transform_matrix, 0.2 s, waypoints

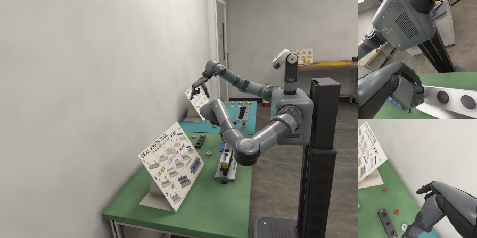R 574 -160 335, 1 0 -100, 93 37 0, 71, tips 17 -13 122, 29 105 124, 6 44 75, -13 40 66. L 371 107 151, -1 -3 -100, 80 60 -3, 22, tips 17 -28 123, 25 -67 124, 6 -66 124, -14 -43 56. Base. Camera 262 1330 721, 28 -90 -33, -96 -27 -10
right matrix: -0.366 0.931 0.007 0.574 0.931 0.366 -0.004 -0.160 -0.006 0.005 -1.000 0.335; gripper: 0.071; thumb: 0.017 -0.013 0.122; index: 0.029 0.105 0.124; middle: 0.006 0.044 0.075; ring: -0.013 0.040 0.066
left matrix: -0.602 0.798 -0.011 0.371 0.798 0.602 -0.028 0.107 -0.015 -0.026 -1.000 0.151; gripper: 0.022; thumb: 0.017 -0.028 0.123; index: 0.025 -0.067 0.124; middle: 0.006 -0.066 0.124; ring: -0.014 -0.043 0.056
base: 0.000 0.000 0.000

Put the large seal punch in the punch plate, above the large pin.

left matrix: -0.602 0.799 -0.010 0.372 0.799 0.601 -0.029 0.107 -0.017 -0.026 -1.000 0.134; gripper: 0.007; thumb: 0.019 -0.049 0.116; index: 0.024 -0.056 0.121; middle: 0.006 -0.056 0.121; ring: -0.013 -0.043 0.056
